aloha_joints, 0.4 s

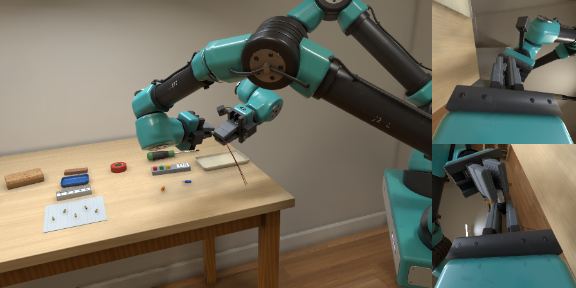R joints -7 40 109 110 38 96, 608 25 184, 50 81 -31, 10 -41 -91, 13. L joints -6 55 68 54 89 -47, 657 16 198, -39 -90 -21, -36 -6 93, 9. Camera 299 997 535, 30 -89 -34, -95 -31 -3
[-0.106, 0.965, 1.179, 0.940, 1.556, -0.821, 0.09, -0.131, 0.695, 1.903, 1.916, 0.668, 1.676, 0.14]

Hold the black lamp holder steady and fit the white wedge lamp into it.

[-0.111, 0.973, 1.159, 0.936, 1.565, -0.808, 0.00, -0.127, 0.693, 1.901, 1.926, 0.668, 1.669, 0.00]
